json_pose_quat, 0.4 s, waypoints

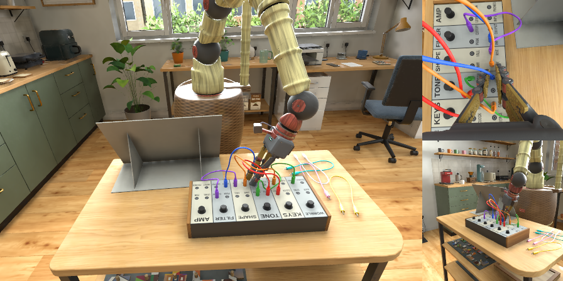R 584 135 87, -1 -45 -89, -100 1 1, 14. Base. Camera 1210 -8 576, -88 1 -48, 3 100 -4
{"arm": {"position": [0.584, 0.135, 0.087], "rotation": [0.166, 0.687, -0.690, 0.158], "gripper": 0.014}, "base": [0.000, 0.000, 0.000]}

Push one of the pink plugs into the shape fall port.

{"arm": {"position": [0.581, 0.140, 0.120], "rotation": [0.166, 0.687, -0.689, 0.158], "gripper": 0.027}}
